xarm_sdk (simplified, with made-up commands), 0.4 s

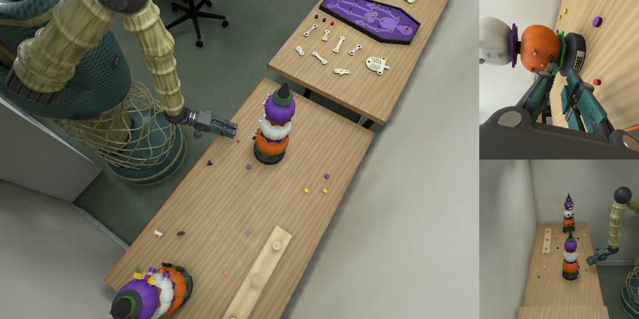R 697 -177 95, 96 -4 -28, -27 9 -96, 20. Base. Camera 809 -649 947, -7 38 -92, 99 15 -1
arm.set_servo_cartesian([696.6, -177.4, 94.9, -106.1, 4.5, -93.7])
arm.set_gripper_position(151)
base.move(0.0, 0.0, 0.0)

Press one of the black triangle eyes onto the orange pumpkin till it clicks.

arm.set_servo_cartesian([683.2, -201.2, 97.8, -123.8, 9.2, -79.7])
arm.set_gripper_position(254)
base.move(-0.3, 0.0, 0.0)
